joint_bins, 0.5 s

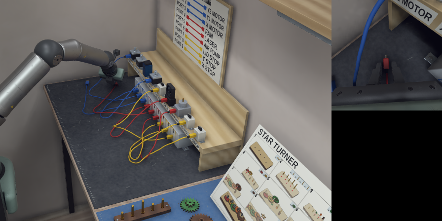R joints 66 51 17 72 2 26 -27, 500 -605 17, 48 -32 -82, -56 -83 -1, 23. Torso joints 434. Camera -1267 -195 1025, 79 -30 -54, -33 -94 4

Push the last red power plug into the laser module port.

128 128 128 128 128 128 128 0 128
